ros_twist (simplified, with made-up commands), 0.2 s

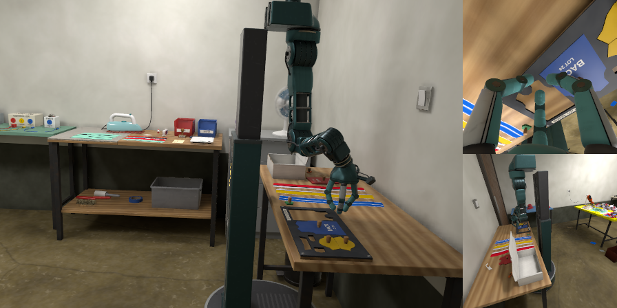R 188 -311 66, -4 0 -100, -97 -22 4, 25, tips 0 -21 152, 18 10 153, -18 10 153. Base. Camera -240 -1463 475, 4 98 -20, 100 -3 5

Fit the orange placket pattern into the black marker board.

twist: {linear: {x: 0.117, y: 0.246, z: -0.006}, angular: {x: 0.05, y: 0.04, z: 0.70}}
gripper: {position: 0.025}
thumb: {thumb_x: 0.000, thumb_y: 0.000, thumb_z: 0.000}
index: {index_x: 0.000, index_y: 0.000, index_z: 0.000}
middle: {middle_x: 0.000, middle_y: 0.000, middle_z: 0.000}
cmd_vel: {linear: {x: 0.000, y: 0.000}, angular: {z: 0.00}}
